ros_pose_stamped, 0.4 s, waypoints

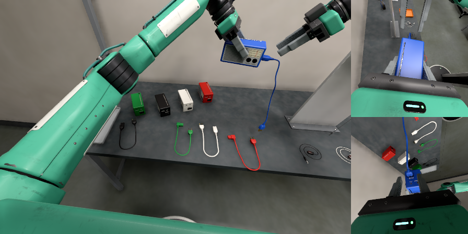R 643 -285 419, 17 59 -79, -96 27 0, 42. L 663 -177 402, -19 -68 -70, -96 27 0, 60. Camera 135 6 609, 67 7 -74, 11 -99 0
right_pose: {position: {x: 0.6429, y: -0.2850, z: 0.4187}, orientation: {x: -0.572, y: 0.752, z: 0.197, w: 0.260}}
right_gripper: {position: 0.0417}
left_pose: {position: {x: 0.6629, y: -0.1773, z: 0.4023}, orientation: {x: 0.559, y: -0.735, z: 0.234, w: 0.304}}
left_gripper: {position: 0.0598}

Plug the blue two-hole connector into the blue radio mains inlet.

right_pose: {position: {x: 0.6418, y: -0.2921, z: 0.4280}, orientation: {x: -0.572, y: 0.753, z: 0.197, w: 0.259}}
left_pose: {position: {x: 0.6631, y: -0.1771, z: 0.4035}, orientation: {x: 0.559, y: -0.734, z: 0.235, w: 0.305}}
left_gripper: {position: 0.0496}
